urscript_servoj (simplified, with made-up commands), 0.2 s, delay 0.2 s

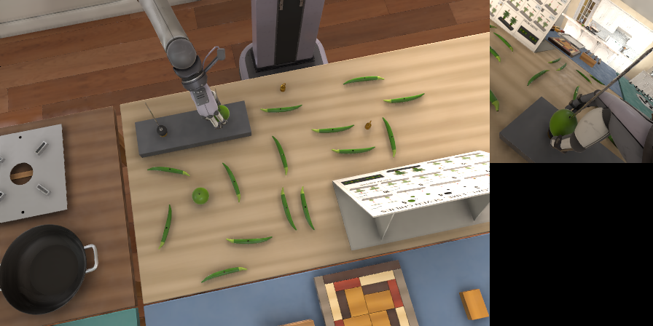R joints 116 104 62 118 -92 -50 19, 422 -325 85, 0 28 -96, 100 1 0, 45, tips 12 6 105, 20 63 106, 5 64 106, -8 37 47. Torso joints 711. Base. Camera 902 -316 1109, -31 3 -95, 19 98 -3
servoj([2.0224, 1.8216, 1.0825, 2.0643, -1.6125, -0.8807, 0.3305])
rq_move(112)
set_thumb([0.012, 0.006, 0.105])
set_index([0.020, 0.063, 0.106])
set_middle([0.005, 0.064, 0.106])
set_ring([-0.008, 0.037, 0.047])
set_torso([0.711])
set_base([0.000, 0.000, 0.0000])

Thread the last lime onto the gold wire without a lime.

servoj([2.0268, 1.8260, 1.0887, 2.0511, -1.5964, -0.8907, 0.3089])
rq_move(50)
set_thumb([0.013, -0.001, 0.105])
set_index([0.020, 0.080, 0.106])
set_middle([0.005, 0.080, 0.106])
set_ring([-0.008, 0.035, 0.054])
